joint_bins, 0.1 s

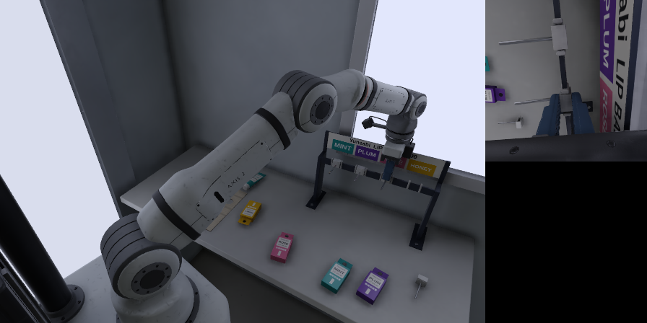R joints 14 56 56 0 68 -114, 751 -170 1027, 0 0 -100, 98 17 0, 14. Torso joints 592. Base. Camera -60 -382 1594, 58 58 -57, 69 -72 -4

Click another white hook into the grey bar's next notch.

128 128 128 128 128 128 70 128 128 128 128
